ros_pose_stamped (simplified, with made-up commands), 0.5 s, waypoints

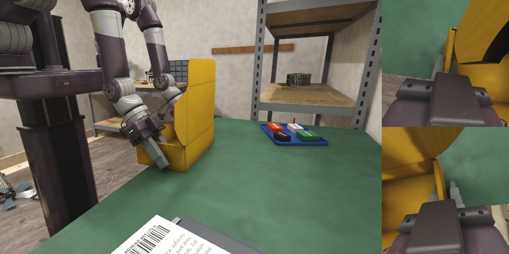R 521 -109 889, 59 1 -81, 2 -100 0, 24. L 511 121 889, 59 2 -81, 3 -100 0, 14. Base. Camera 796 -506 1126, -43 85 -29, 90 44 -2
right_pose: {position: {x: 0.5211, y: -0.1090, z: 0.8892}, orientation: {x: -0.951, y: -0.010, z: -0.309, w: 0.002}}
right_gripper: {position: 0.0245}
left_pose: {position: {x: 0.5107, y: 0.1211, z: 0.8886}, orientation: {x: -0.951, y: -0.014, z: -0.310, w: 0.007}}
left_gripper: {position: 0.0137}
base: {forward: 0.0000, left: 0.0000, turn_left: 0.000}

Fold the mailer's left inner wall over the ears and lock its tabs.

right_pose: {position: {x: 0.5066, y: -0.1382, z: 0.8963}, orientation: {x: -0.950, y: 0.008, z: -0.312, w: -0.003}}
right_gripper: {position: 0.0243}
left_pose: {position: {x: 0.5061, y: 0.0943, z: 0.8966}, orientation: {x: -0.948, y: 0.007, z: -0.317, w: 0.000}}
left_gripper: {position: 0.0038}
